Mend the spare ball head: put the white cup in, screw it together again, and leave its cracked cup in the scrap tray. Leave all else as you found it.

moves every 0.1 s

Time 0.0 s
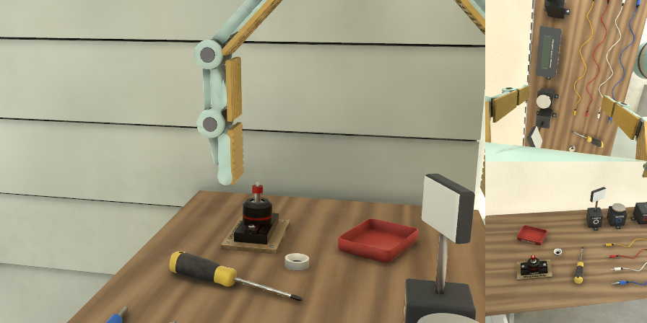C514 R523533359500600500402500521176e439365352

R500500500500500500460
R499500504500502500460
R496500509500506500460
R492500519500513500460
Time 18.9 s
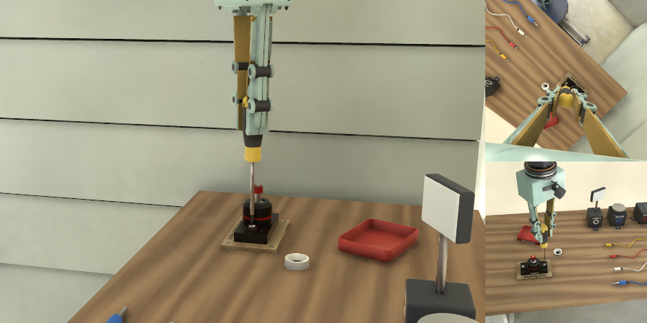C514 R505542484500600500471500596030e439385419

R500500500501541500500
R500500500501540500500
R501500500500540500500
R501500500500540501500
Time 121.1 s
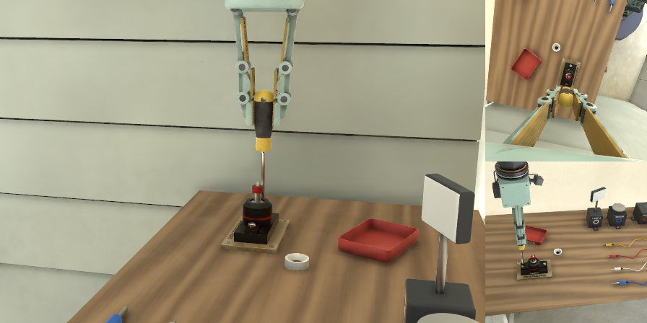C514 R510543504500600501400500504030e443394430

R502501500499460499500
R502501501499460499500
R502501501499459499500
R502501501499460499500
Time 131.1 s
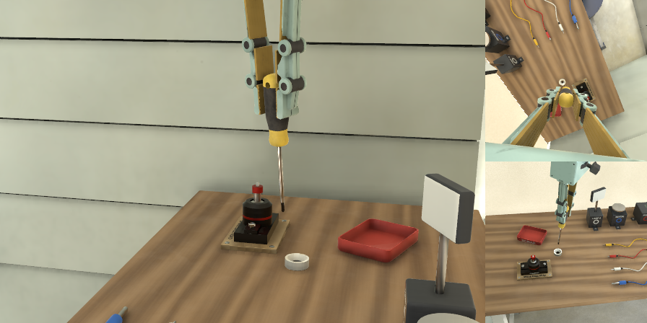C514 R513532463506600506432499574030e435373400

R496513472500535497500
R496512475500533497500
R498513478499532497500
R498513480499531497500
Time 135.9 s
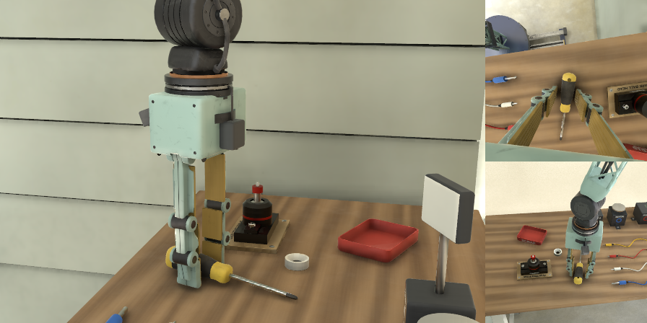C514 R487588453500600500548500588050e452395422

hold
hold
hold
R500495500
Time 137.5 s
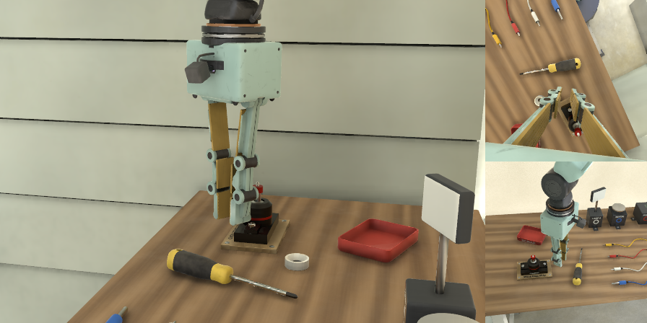C514 R498573472499600499427500568024e448394425

R517502528502461499500
R514508523501468499500
R510513516501477499500
R506516509501488499500
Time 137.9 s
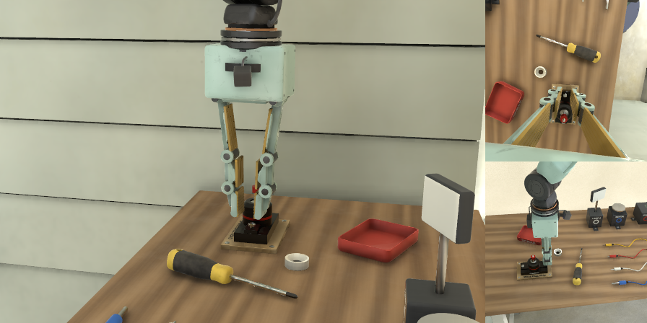C514 R504576482499600499403500526024e451401431

R502516503501496499500
R500512500
R500506500
R500502500
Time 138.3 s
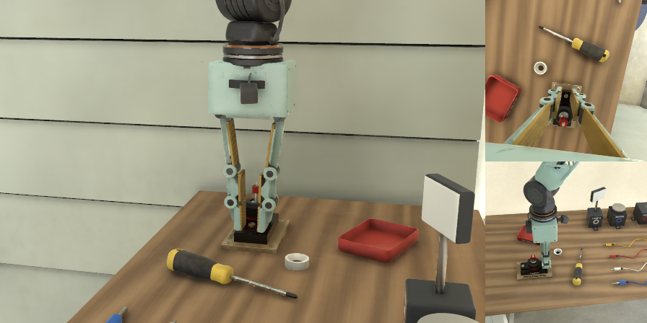C514 R505581483500600499403500522024e453404433

R500500500501500500483
R500500500
hold
hold
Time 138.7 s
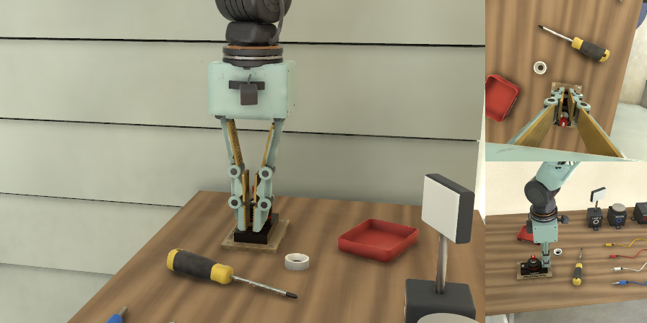C514 R505581483500600500402500522010e453404432

hold
hold
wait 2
R500497500
R500493500
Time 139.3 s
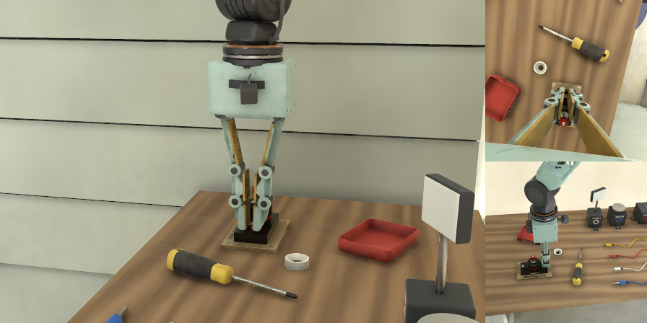C514 R505581483500600500403500522010e453403432

R500489500
R500488500
R500491499
R499494496
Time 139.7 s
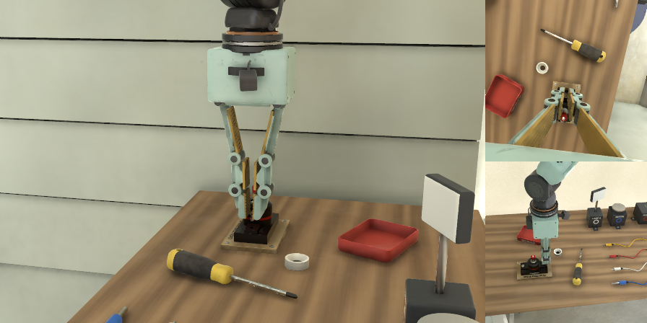C514 R505576483500600500403500522010e451401430

R497496489
R495497481
R495502475
R495509475
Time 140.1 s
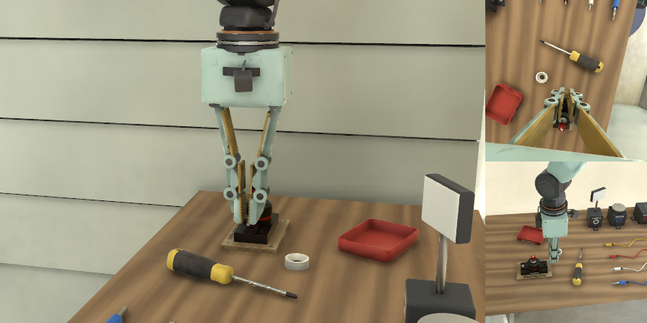C514 R503576476500600500403500522010e451397426

R496517484
R498522493
R499522498
R500517499
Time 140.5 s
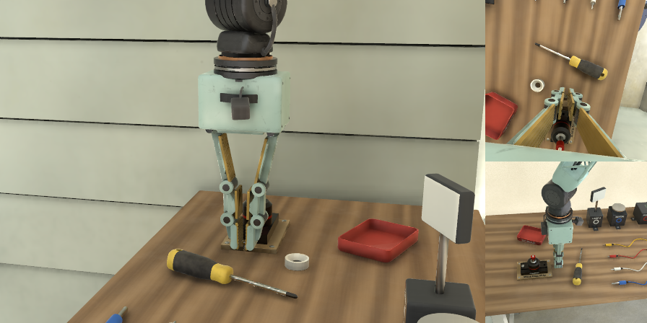C514 R502585471500600500403500522010e455401427

R500509500
R500505500500500499505
R500502500
hold
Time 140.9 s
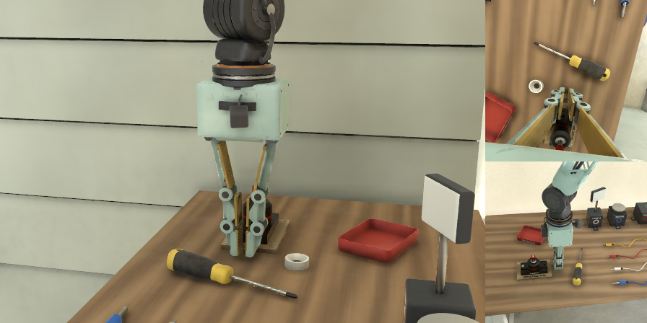C514 R502587471501600500403500522014e456403429

hold
hold
hold
hold
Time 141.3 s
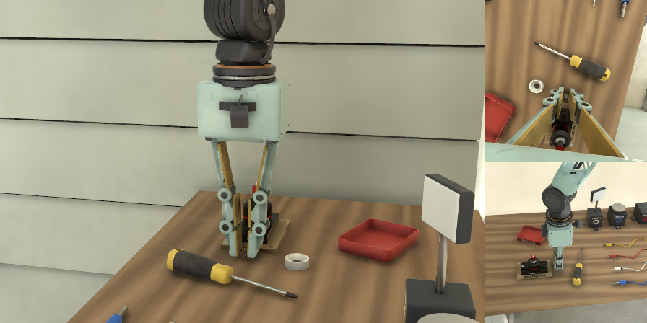C514 R502587471500600500403500522015e456403429

hold
hold
hold
R500494500
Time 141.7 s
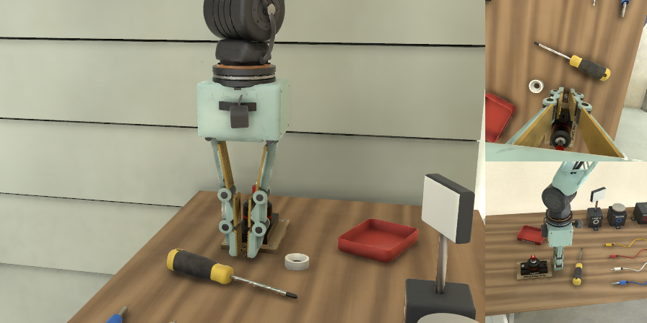C514 R502587471500600500403500522015e456403429

R500487500500500500509
R499473500
R500462501
R501455504
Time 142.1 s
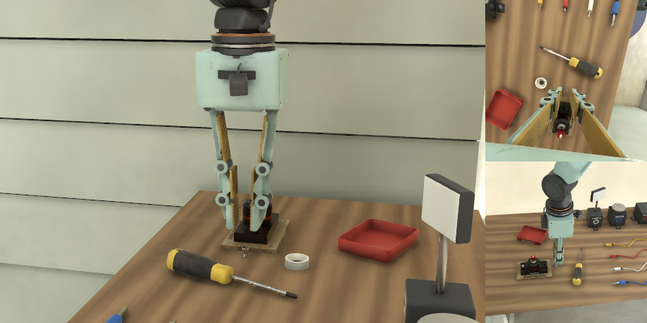C514 R502574472501600501403501522024e451396424

R503458511
R506471525499500501500
R509484538
R511496549
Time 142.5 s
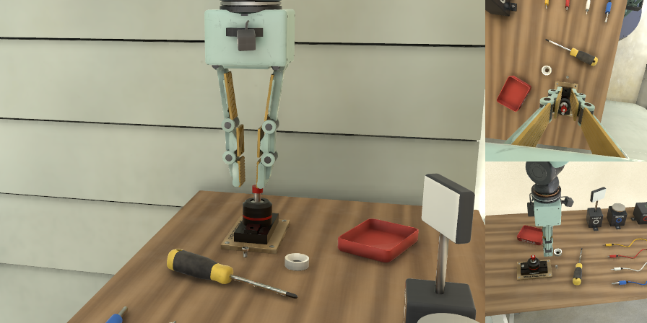C514 R504563481500600500403500522024e446392424

R512500553
R512505550
R511510543
R507518529
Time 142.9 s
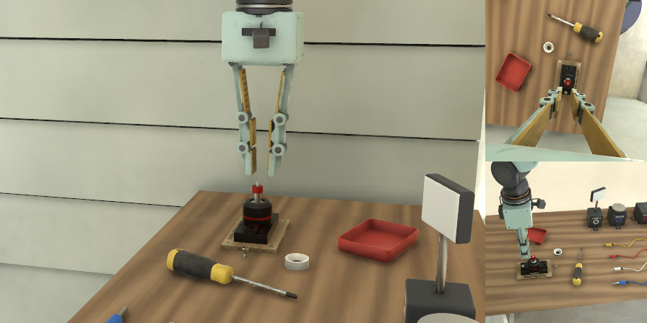C514 R510565503499600498403500522024e449403437

R504526516
R502531506
R501530502
R500525500
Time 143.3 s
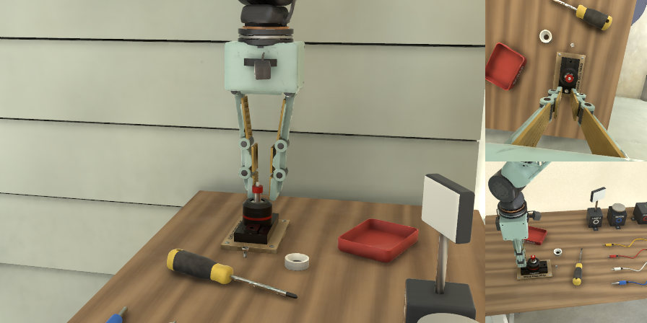C514 R510577506500600499403500522024e452412442

R500518500
R500511500
R499507500
hold
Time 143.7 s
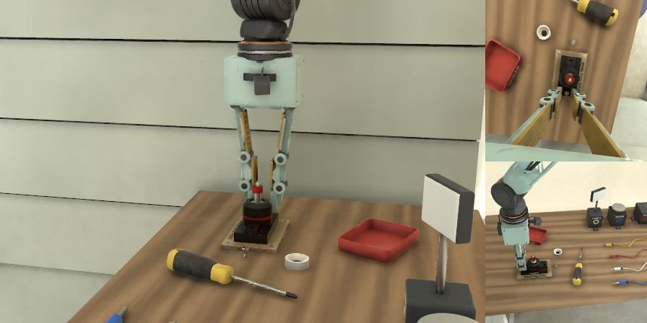C514 R510582506500600500403500522024e454414444

hold
hold
R500500499500500500483
hold
hold
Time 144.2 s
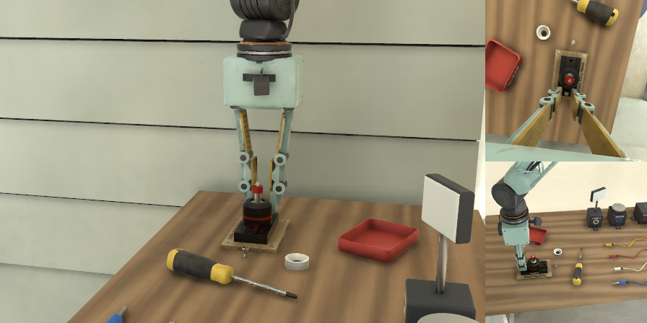C514 R510582506500600500403500522024e454414444

hold
hold
hold
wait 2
R501497501
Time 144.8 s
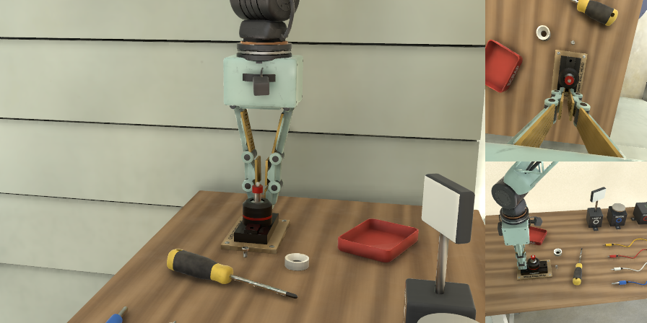C514 R510582506500600500403500522009e454414444

R501493501
R501489500
R500488500
R500491501
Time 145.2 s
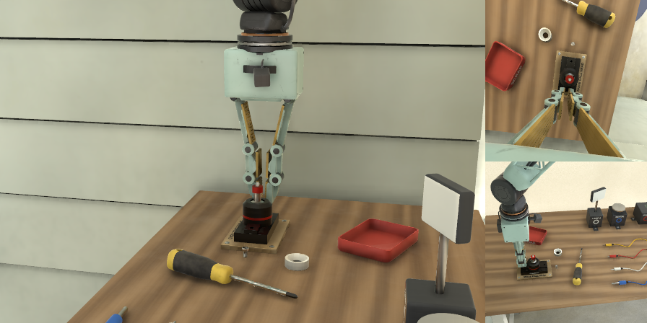C514 R510578506500600500403500522009e453412442

R501494503
R503496511
R505497520
R506502525
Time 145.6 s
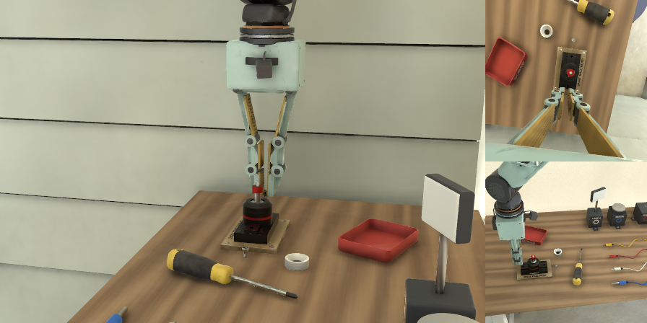C514 R511575511500600500403500522009e452413444

R505509524
R504517517
R502522508
R501522502
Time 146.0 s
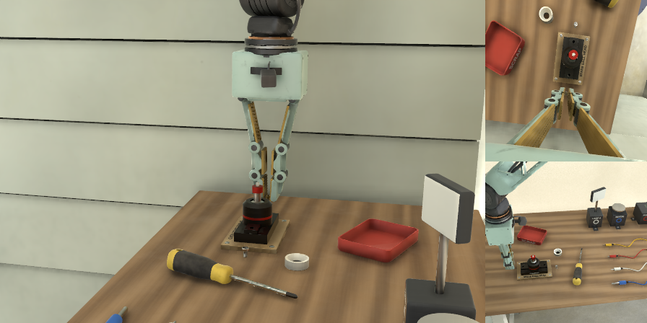C514 R513582518500600499403500522009e454422450

R501517500
R500511499
R500505500501500500505
R500501500
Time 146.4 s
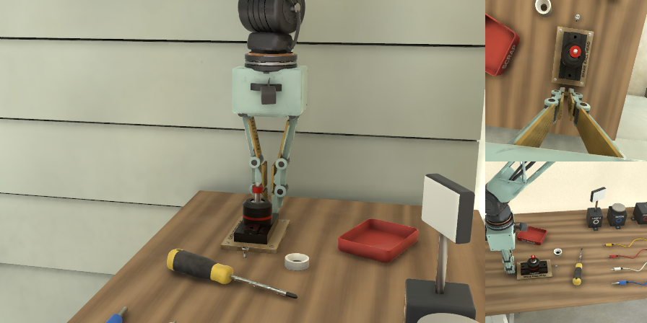C514 R513587518500600500403500522009e456424451

hold
hold
hold
hold
R500495500
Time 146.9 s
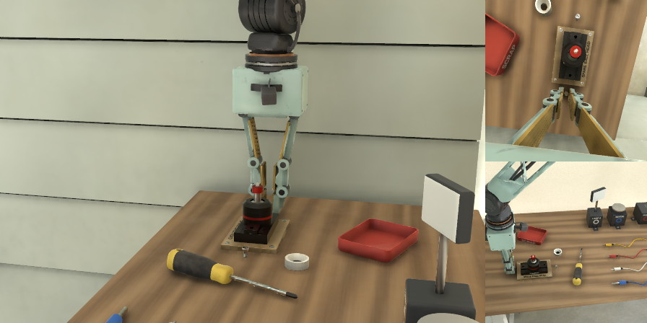C514 R513587518500600500403500522015e456424451

R499488498500500500531
R498475494
R497465488
R495461478
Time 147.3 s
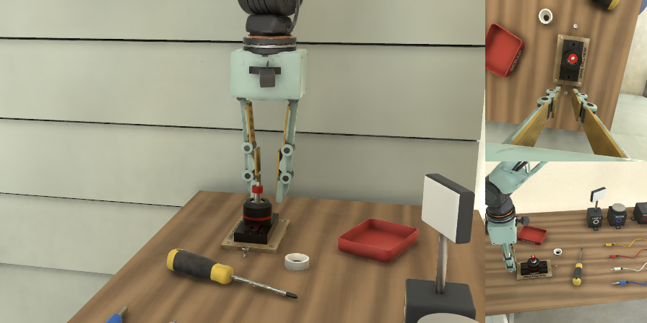C514 R512577515500600500403500522039e453417447

R492465467
R491477461
R491488461
R493501470
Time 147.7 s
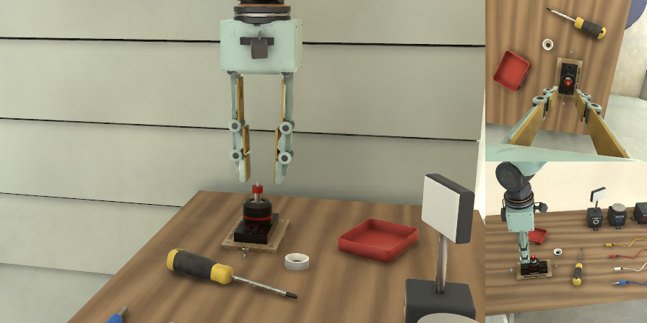C514 R509567502501600501403501522046e449402435

R495508480
R498511491
R499509497
hold
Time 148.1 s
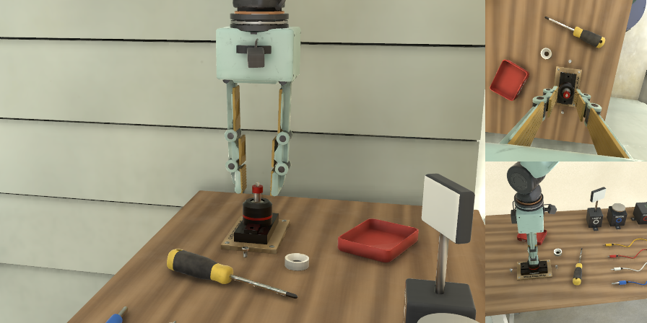C514 R508570495500600501403500522046e450402434

hold
hold
hold
R500501500500500500465
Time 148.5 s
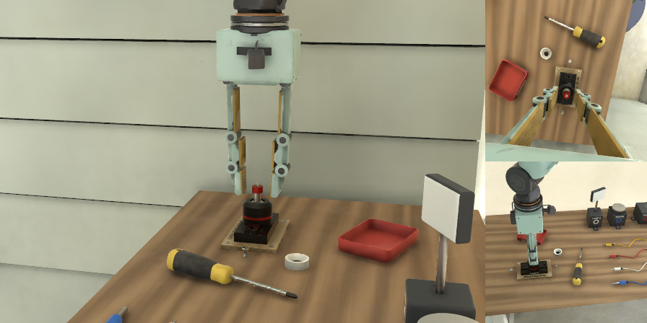C514 R508570495500600500403500522046e450402434

hold
hold
hold
hold
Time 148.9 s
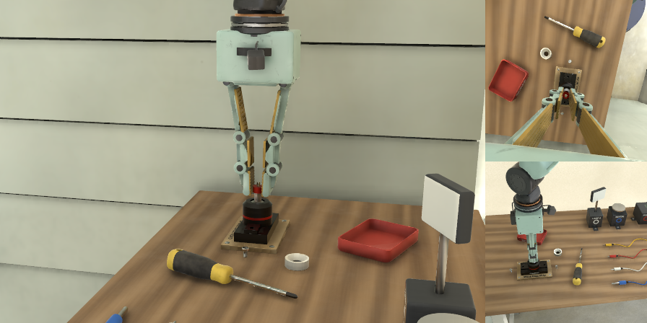C514 R508571495500600500403500522017e450403434

hold
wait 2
R500497500
R500494500
R499489500
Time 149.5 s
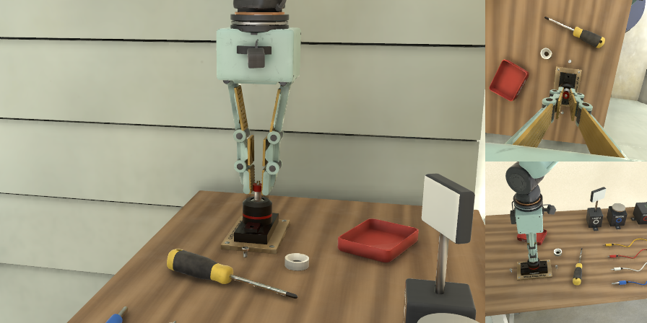C514 R508570495500600500403500522017e450402434

R496485501
R488483503
R479485505
R469491508
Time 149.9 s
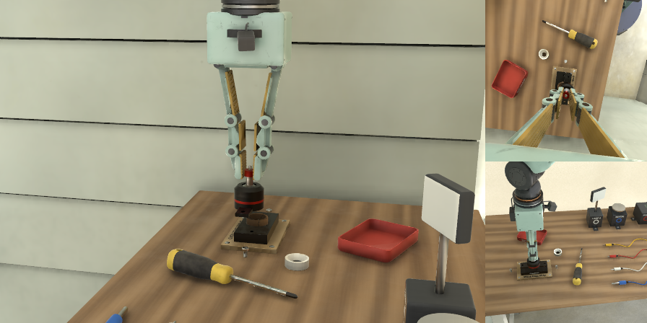C514 R504564495500600500403500522017e445397432

R463499509
R465506509
R470512507
R480517505
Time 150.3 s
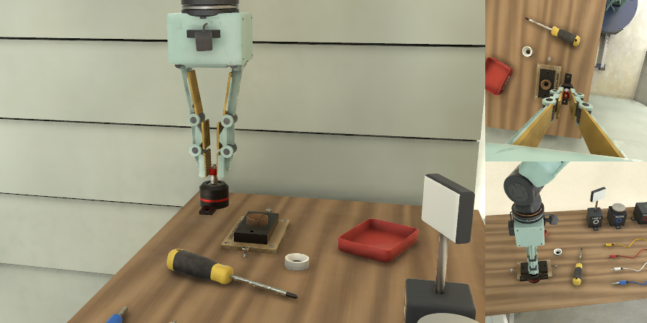C514 R488565499501600500403501522017e437395436

R489520502
R496516501
R499511500
R500505499
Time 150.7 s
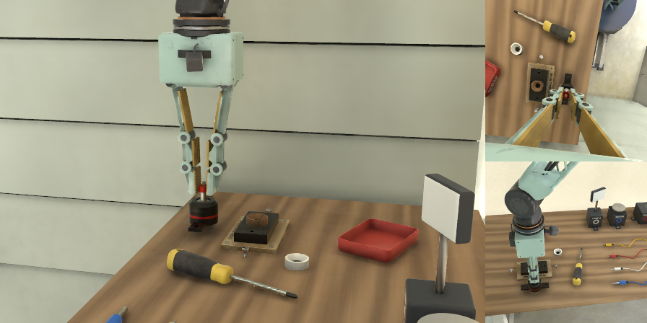C514 R485572500500600500403500522017e438398439

hold
hold
R500502501
R500506501
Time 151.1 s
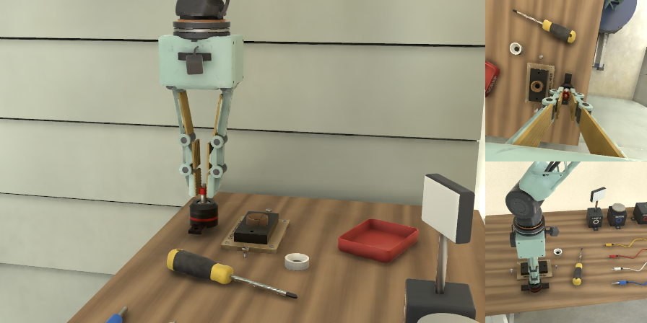C514 R485573500500600500403500522017e438399440

R500509500
R500509500
R500507500
R500505500500500500539
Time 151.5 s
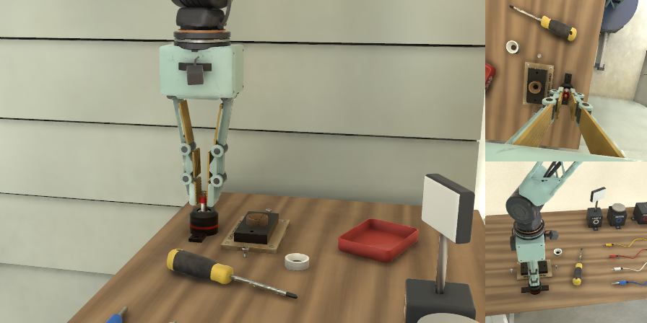C514 R485577500500600500403500522017e440401441

hold
hold
hold
hold
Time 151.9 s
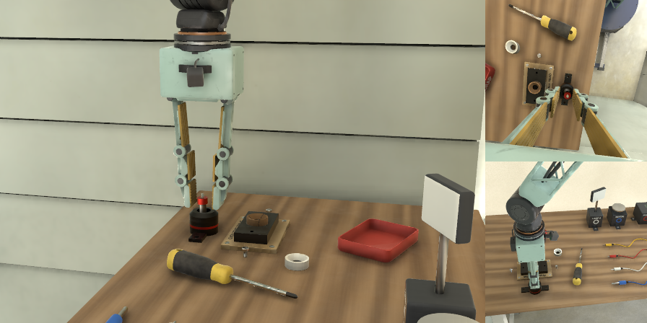C514 R485578500500600500403500522035e440401441

hold
hold
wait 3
R499496500
R500491499
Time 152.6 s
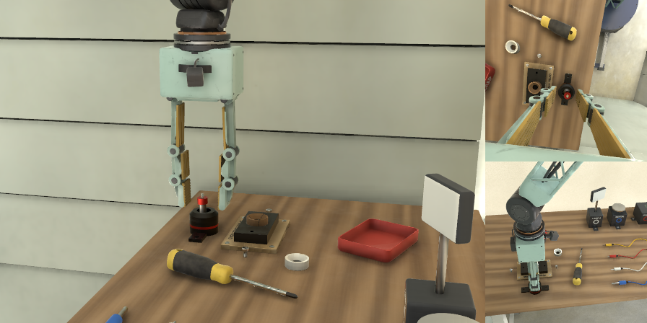C514 R485577500500600500403500522056e440401441

R504485498
R511482498
R522483496
R532488493
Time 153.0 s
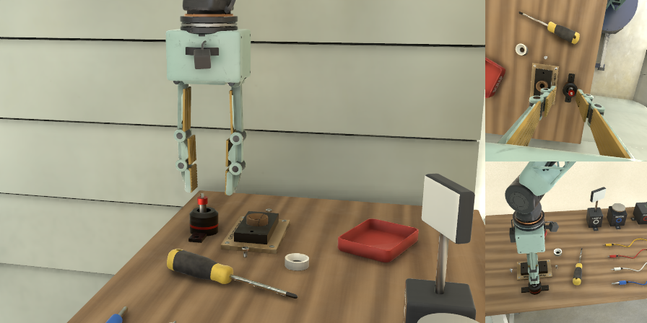C514 R490570499500600500402500522056e440398437

R539497490
R539504491
R531510493
R520512495
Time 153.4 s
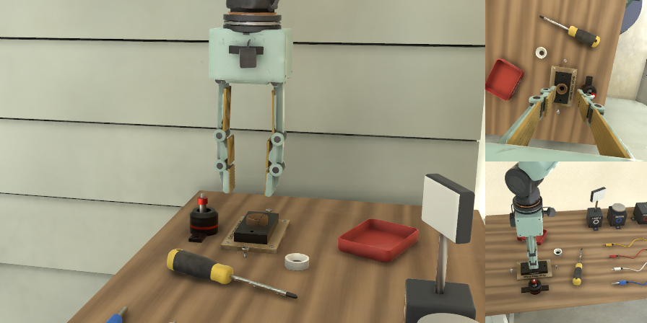C514 R505571495498600500403499522056e449402435

R509510498
R503508499
hold
hold
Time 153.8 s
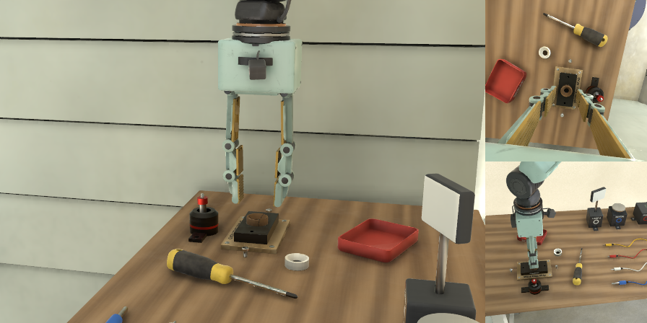C514 R508574495499600500403499522056e451405436

hold
hold
hold
R500505501
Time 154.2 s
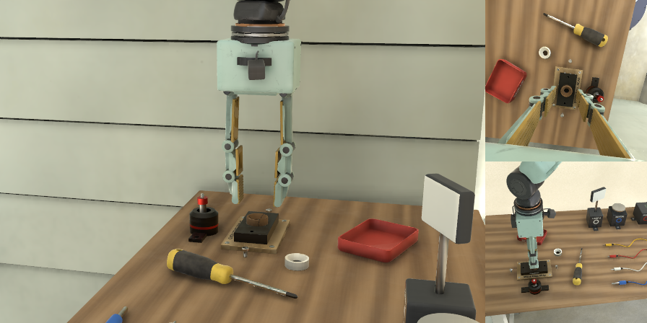C514 R508574495500600500403500522056e451405436

R500511501
R500517501
R499518500
R500514500
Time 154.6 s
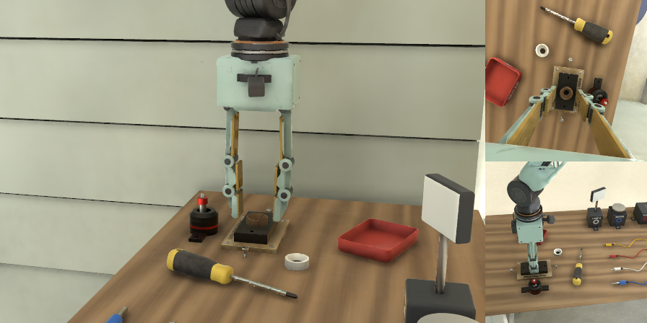C514 R508581495500600500403500522056e453408438

R500508500
R500503500
hold
R500500500
R500500500500500500476
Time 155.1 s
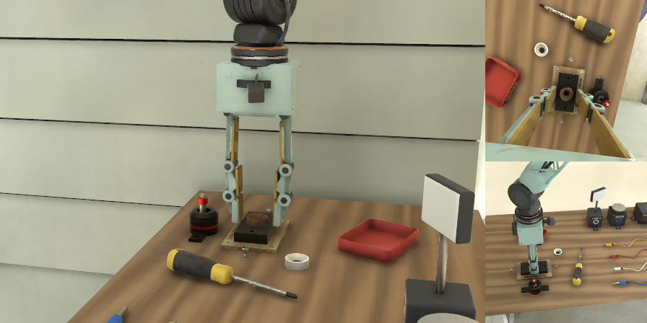C514 R508583495500600500403500522056e454409439

hold
hold
hold
hold
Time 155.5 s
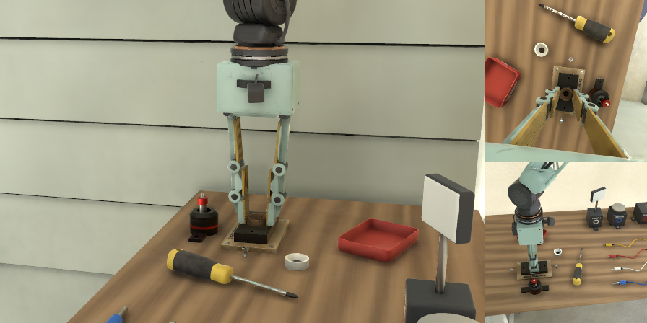C514 R508583495500600500403500522035e454409439

hold
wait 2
R500498500
R501495500500499500500
R504490499500496500500
